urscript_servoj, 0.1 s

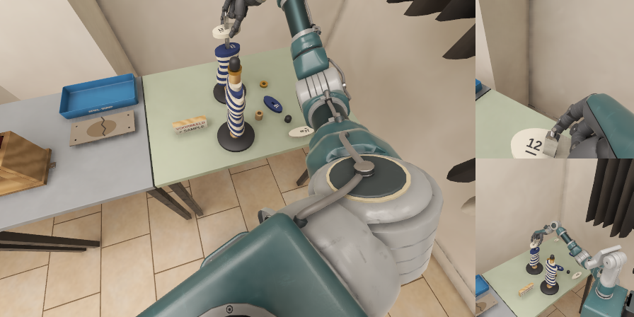R joints 53 42 -6 63 61 -80 6, 676 -391 280, 7 48 -88, 99 -13 1, 32, tips 15 15 124, 15 79 126, 7 45 62, -11 42 56, -22 42 51. Torso joints 712. Base. Head -34 63. Camera 106 -41 652, 37 -25 -89, -57 -82 0
servoj([0.9182, 0.7264, -0.0978, 1.0984, 1.0578, -1.3993, 0.1111])
rq_move(170)
set_thumb([0.015, 0.015, 0.124])
set_index([0.015, 0.079, 0.126])
set_middle([0.007, 0.045, 0.062])
set_ring([-0.011, 0.042, 0.056])
set_little([-0.022, 0.042, 0.051])
set_torso([0.712])
set_base([0.000, 0.000, 0.0000])
set_head([-0.6013, 1.1006])

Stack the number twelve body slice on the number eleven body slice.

servoj([0.8492, 0.7122, -0.0820, 1.0887, 1.0629, -1.3392, 0.0758])
rq_move(209)
set_thumb([0.016, 0.036, 0.120])
set_index([0.017, 0.058, 0.122])
set_middle([0.007, 0.044, 0.063])
set_ring([-0.011, 0.043, 0.056])
set_base([0.000, 0.000, -0.0001])
